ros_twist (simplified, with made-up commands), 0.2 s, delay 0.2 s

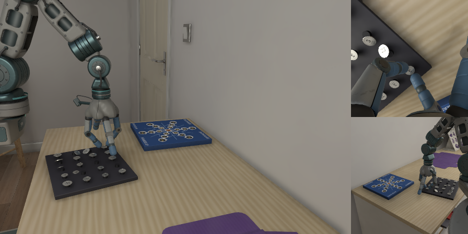R 438 -191 38, 0 0 -100, 100 9 0, 13, tips 0 -16 157, 124 0 138, 0 16 158, -124 0 138. Base. Camera 321 -1077 403, 38 88 -29, 92 -39 3

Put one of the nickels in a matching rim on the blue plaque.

twist: {linear: {x: 0.000, y: 0.000, z: 0.000}, angular: {x: 0.00, y: 0.00, z: 0.00}}
gripper: {position: 0.000}
thumb: {thumb_x: 0.000, thumb_y: 0.020, thumb_z: 0.001}
index: {index_x: 0.000, index_y: 0.000, index_z: 0.000}
middle: {middle_x: 0.000, middle_y: -0.018, middle_z: 0.001}
ring: {ring_x: 0.000, ring_y: 0.000, ring_z: 0.000}
cmd_vel: {linear: {x: 0.000, y: 0.000}, angular: {z: 0.00}}
